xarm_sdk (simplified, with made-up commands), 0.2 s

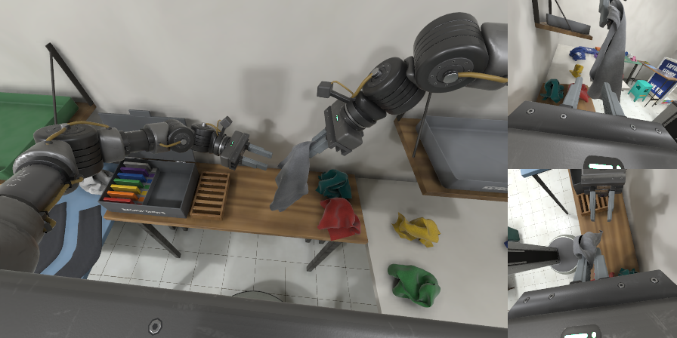R 482 -94 370, 0 50 -87, 100 0 0, 8. L 518 12 269, -25 -96 -9, -97 25 0, 36. Base. Head 6 54. Camera 123 7 779, 58 6 -81, 10 -99 0
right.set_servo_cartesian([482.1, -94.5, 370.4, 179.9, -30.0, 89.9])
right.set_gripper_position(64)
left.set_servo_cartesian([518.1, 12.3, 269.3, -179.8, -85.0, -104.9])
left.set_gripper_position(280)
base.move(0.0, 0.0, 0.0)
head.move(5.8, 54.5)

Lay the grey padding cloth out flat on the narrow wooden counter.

right.set_servo_cartesian([482.1, -94.5, 370.5, 179.9, -30.0, 89.9])
right.set_gripper_position(31)
left.set_servo_cartesian([517.6, 4.3, 269.1, -179.9, -85.0, -101.7])
left.set_gripper_position(218)
